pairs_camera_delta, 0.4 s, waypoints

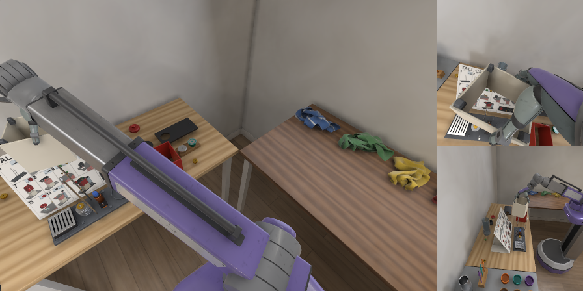R -540 -55 635, -23 77 59, -39 -63 67, 93, tips 14 -22 117, 22 109 115, 5 107 121, -12 115 114, -28 113 89. Base. Camera 894, 0 -66 -75

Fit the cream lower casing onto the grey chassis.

position x=-1 y=+29 z=-18 rotation rx=+0.1 ry=-9.7 rz=-10.7 grip=-1 thumb thumb_x=-7 thumb_y=+24 thumb_z=+6 index index_x=+1 index_y=-14 index_z=+4 middle middle_x=+0 middle_y=-14 middle_z=+2 ring ring_x=+0 ring_y=-4 ring_z=+2 little little_x=+1 little_y=-5 little_z=+4
